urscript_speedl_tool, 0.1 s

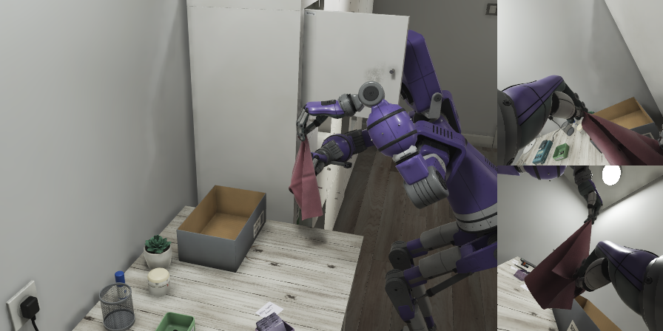R 181 750 1475, -47 53 -70, -29 -85 -44, 0, tips 13 40 124, 22 49 125, 5 51 127, -13 47 122. L 155 544 1365, -44 90 6, 89 44 -10, 0, tips 13 -50 123, 23 -51 126, 4 -47 125, -13 -46 122. Camera 947, 0 43 90, 100 1 0

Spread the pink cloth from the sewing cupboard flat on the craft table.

speedl(in_tool([0.000, 0.000, 0.000, 0.00, 0.00, 0.00]), a=5) # right
rq_move(255) # right
set_thumb([0.000, 0.000, 0.000]) # right
set_index([0.000, 0.000, 0.000]) # right
set_middle([0.000, 0.000, 0.000]) # right
set_ring([0.000, 0.000, 0.000]) # right
speedl(in_tool([0.000, 0.000, 0.000, 0.00, 0.00, 0.00]), a=5) # left
rq_move(255) # left
set_thumb([0.000, 0.000, 0.000]) # left
set_index([0.000, 0.000, 0.000]) # left
set_middle([0.000, 0.000, 0.000]) # left
set_ring([0.000, 0.000, 0.000]) # left
